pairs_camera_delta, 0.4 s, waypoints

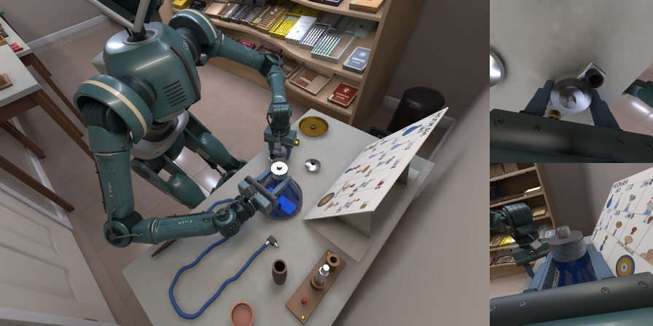R 105 35 685, 73 -58 37, 68 52 -52, 48. L 139 -37 918, 11 63 77, -90 -26 34, 57. Base. Camera 722, -11 -63 -77

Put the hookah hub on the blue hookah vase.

R: position x=+0 y=-1 z=+1 rotation rx=+0.2 ry=+0.0 rz=-0.1 grip=-12 | L: position x=-1 y=-4 z=-5 grip=-10 | base forward=+0 left=+0 turn_left=+0.0
